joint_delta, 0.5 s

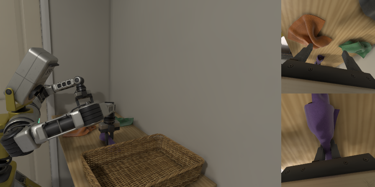R joints 113 19 -111 89 -67 78 -30, 462 -55 27, 0 0 -100, 100 7 0, 17. L joints 124 79 -102 105 119 -88 -48, 401 315 135, 18 -42 -89, 97 22 9, 90. Torso joints 278. Base. Camera 181 -1028 532, 43 88 -21, 90 -43 4

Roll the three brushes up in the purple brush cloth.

R500511497536492488523492 B500500500
